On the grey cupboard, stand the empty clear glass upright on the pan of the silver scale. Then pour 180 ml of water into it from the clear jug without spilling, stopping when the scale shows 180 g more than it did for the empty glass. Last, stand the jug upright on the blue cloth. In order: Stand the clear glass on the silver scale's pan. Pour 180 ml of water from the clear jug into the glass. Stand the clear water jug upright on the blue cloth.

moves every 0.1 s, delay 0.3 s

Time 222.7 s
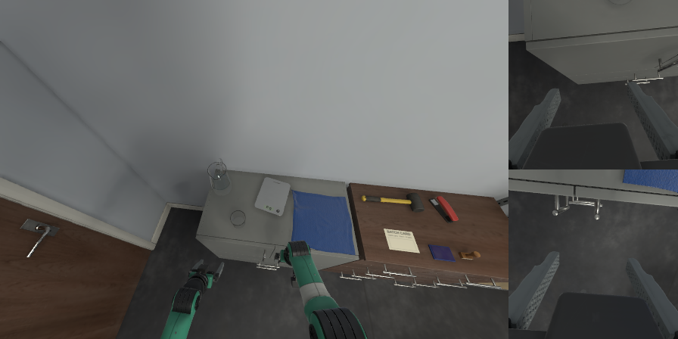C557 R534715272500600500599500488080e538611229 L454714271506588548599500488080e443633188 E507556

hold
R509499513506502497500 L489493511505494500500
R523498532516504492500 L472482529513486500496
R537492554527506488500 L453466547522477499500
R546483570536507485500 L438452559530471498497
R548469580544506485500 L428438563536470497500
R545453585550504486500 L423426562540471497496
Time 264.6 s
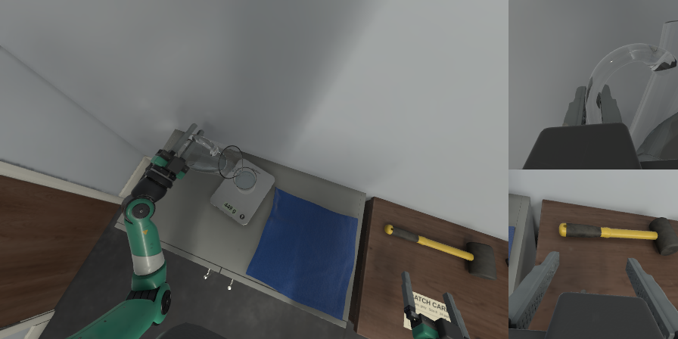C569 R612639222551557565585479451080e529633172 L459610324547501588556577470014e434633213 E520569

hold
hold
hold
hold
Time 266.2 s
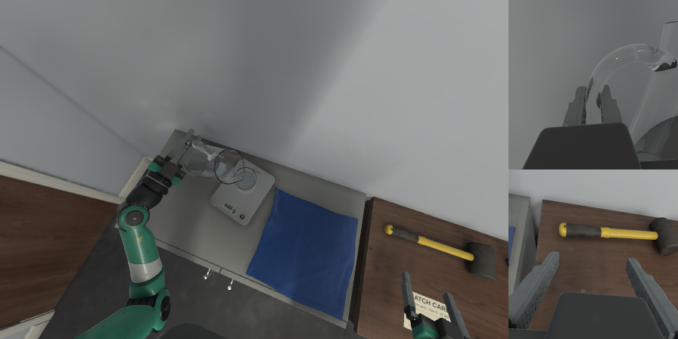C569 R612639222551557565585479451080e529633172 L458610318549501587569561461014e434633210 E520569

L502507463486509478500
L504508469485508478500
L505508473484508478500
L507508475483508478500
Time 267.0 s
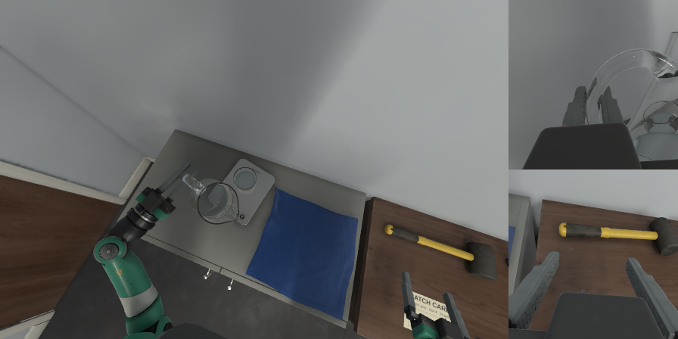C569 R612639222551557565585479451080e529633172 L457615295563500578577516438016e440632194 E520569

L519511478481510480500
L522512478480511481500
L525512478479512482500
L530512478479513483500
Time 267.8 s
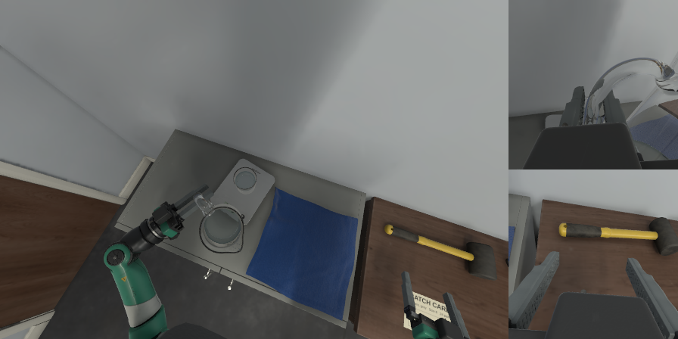C569 R612639222551557565585479451080e529633172 L469623282578500562558466426020e443630189 E520569

L554511481480516489500
L560508482483517491500
L564506483486517494500
L567504486490516496500
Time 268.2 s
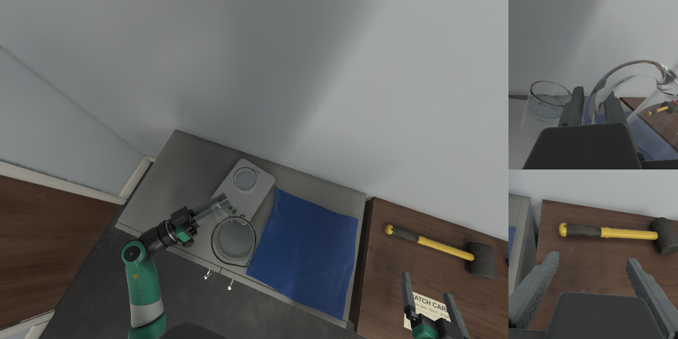C569 R612639222551557565585479451080e529633172 L482627276587500550542446427022e440630186 E520569

L569502488493516498500
L570500491495514498500
L570499493496514499500
L570499496496512499500
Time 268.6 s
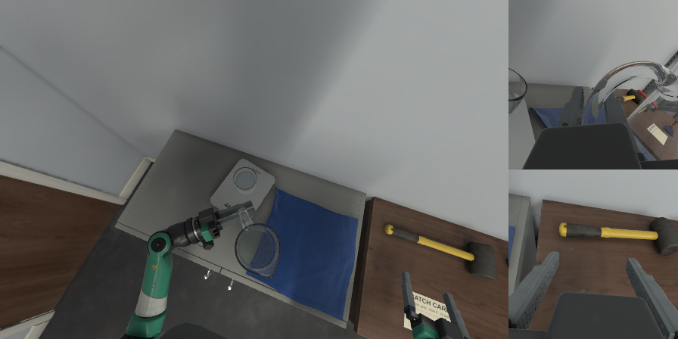C569 R612639222551557565585479451080e529633172 L501630271594500534527437427022e433631189 E520569

L570498499496511499500
L570498502496510499500
L569498505496509499500
L563502506496508499500
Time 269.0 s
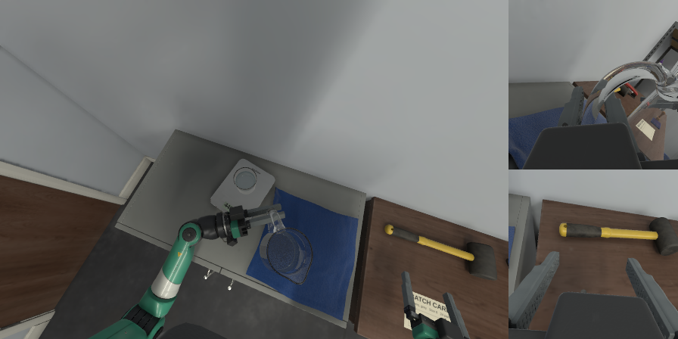C569 R612639222551557565585479451080e529633172 L522631269598500521516436425022e432633201 E520569

L554506506496506500500
L539513505496504500500
L525518504
L513520503
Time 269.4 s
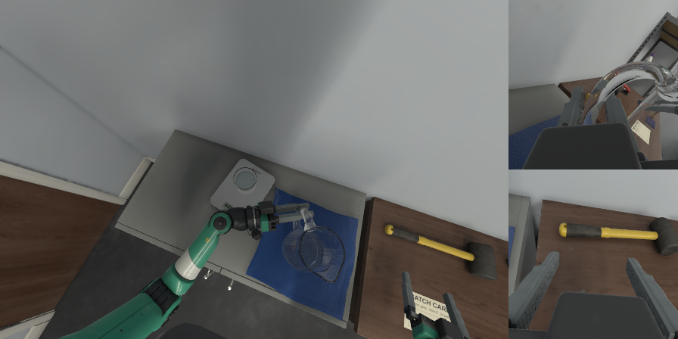C569 R612639222551556565585479451080e529633172 L542632269599500512509436424023e440632214 E520569

L506518502
L503514502
L502510501
hold
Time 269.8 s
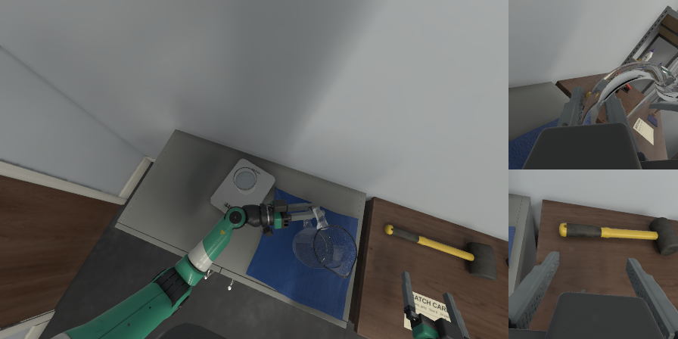C569 R612639222551557565585479451080e529633172 L550637270600500509507436423023e447631220 E520569

L501502501
hold
hold
hold
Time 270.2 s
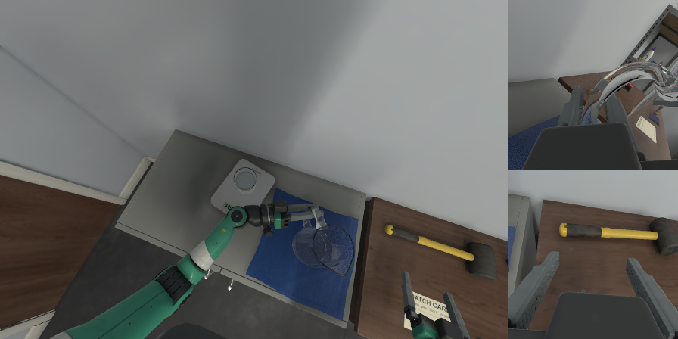C569 R612639222551557565585479451080e529633172 L550640270600500509507435424023e447631221 E520569

L500498500500500500500
hold
hold
hold
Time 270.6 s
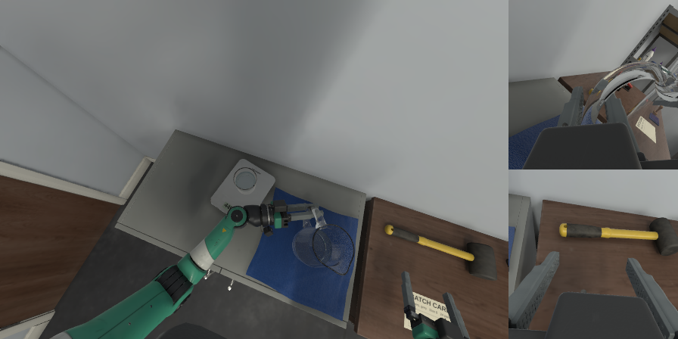C569 R612634223551557565585479451080e529628173 L551635272600500509507435424023e448625222 E520569

hold
hold
L501501501498500500519
hold
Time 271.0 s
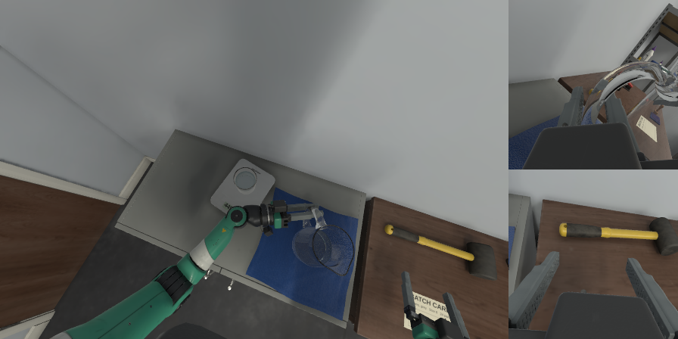C569 R612639222551557565585479451080e529633172 L550640270600500509507436423023e447631221 E520569

hold
hold
hold
hold
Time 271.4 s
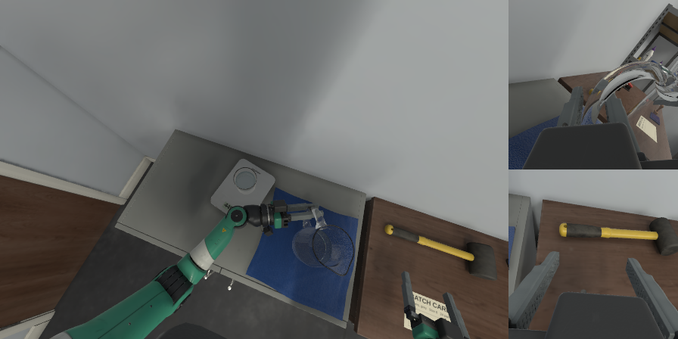C569 R612639222551557565585479451080e529633172 L550640271600500509507436424031e448631221 E520569

hold
hold
L499501499
L498502499498500500500
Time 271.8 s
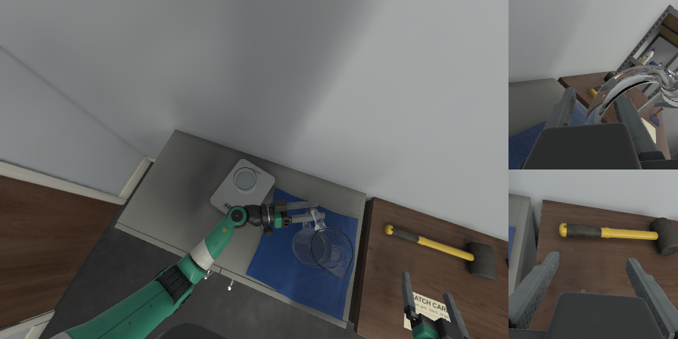C569 R612639222551557565585479451080e529633172 L550641271600500509507435424042e448630221 E520569

L491503498
L479502498
L467501497
L458501496
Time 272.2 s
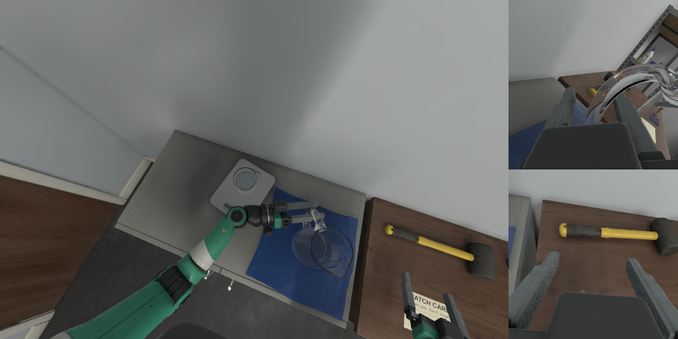C569 R612639222551557565585479451080e529633172 L550641270600500509507434425042e447631221 E520569

L453498495
L452495495
L452486495
L454476496
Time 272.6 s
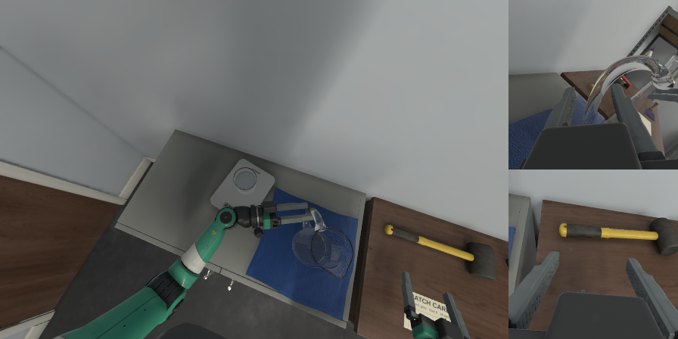C569 R612639222551557565585479451080e529633172 L540641270600501509507434425042e443632218 E520569

L461471496
L472474497
L483481498
hold
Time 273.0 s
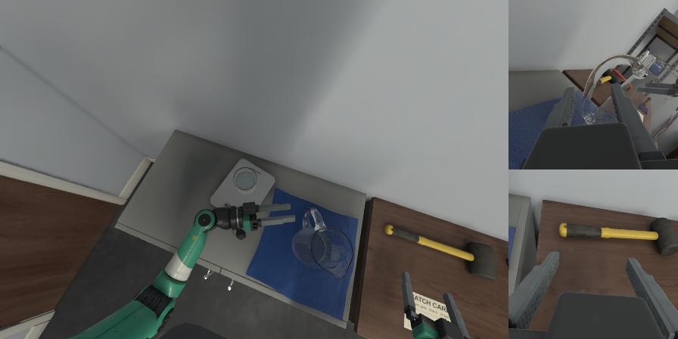C569 R612639222551557565585479451080e529633172 L526637268600501509507434426042e437633210 E520569

hold
L498498500
hold
hold
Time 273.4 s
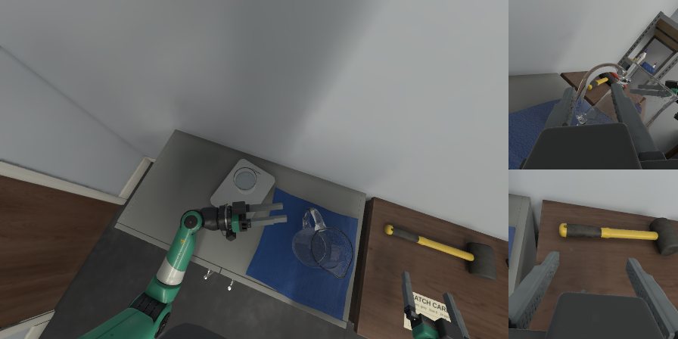C569 R612639222551557565585479451080e529633172 L520632268600501509507434426042e435633207 E520569

hold
hold
hold
L501500500
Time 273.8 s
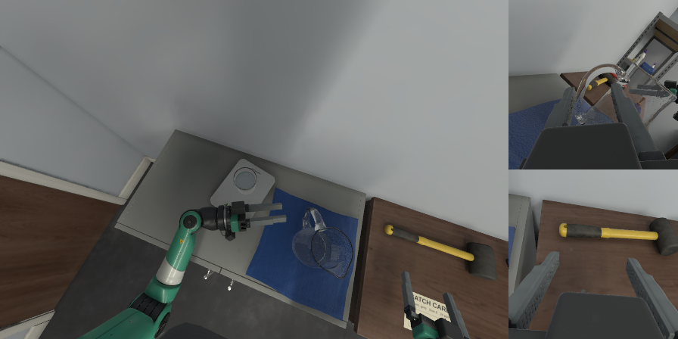C569 R612639222551557565585479451080e529633172 L520631268600500509507434426042e435633207 E520569

hold
hold
hold
hold
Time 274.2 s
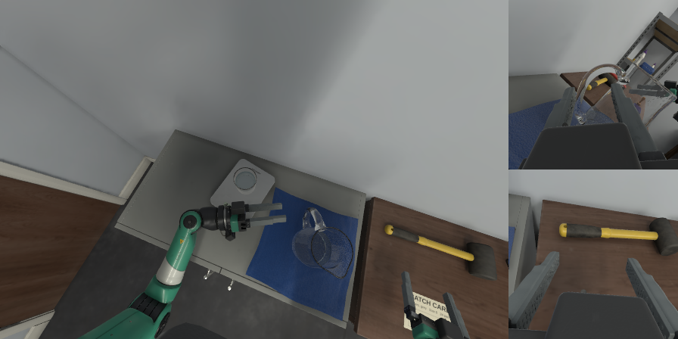C569 R612639222551557565585479451080e529633172 L520631268600500509507434426042e435633207 E520569

hold
hold
hold
hold
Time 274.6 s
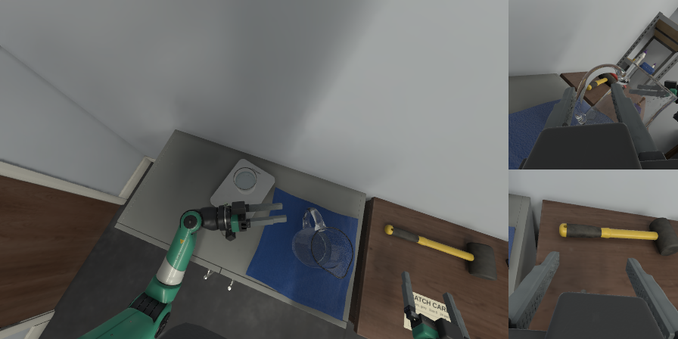C569 R612639222551557565585479451080e529633172 L520631268600500509507434426042e435633207 E520569

hold
hold
hold
hold
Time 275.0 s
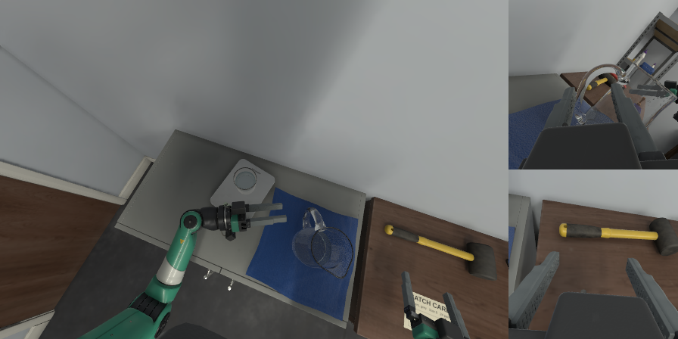C569 R612639222551557565585479451080e529633172 L520631268600500509507434426042e435633207 E520569

hold
hold
hold
hold
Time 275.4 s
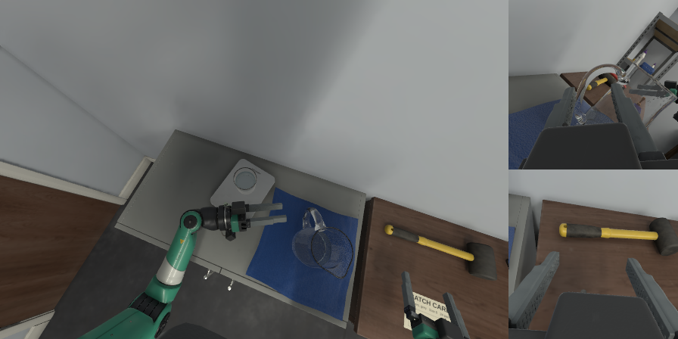C569 R612639222551557565585479451080e529633172 L520631268600500509507434426042e435633207 E520569

hold
hold
hold
hold
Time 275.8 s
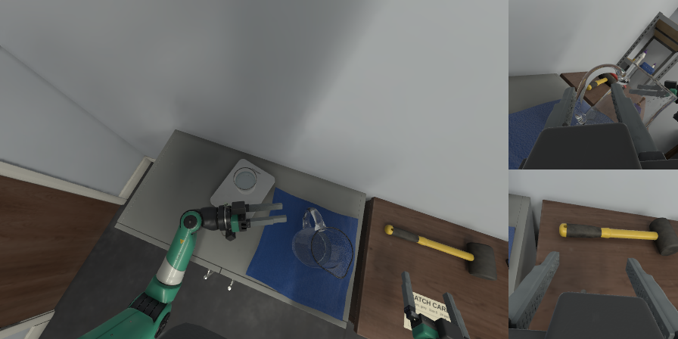C569 R612639222551557565585479451080e529633172 L520631268600500509507434426042e435633207 E520569

done
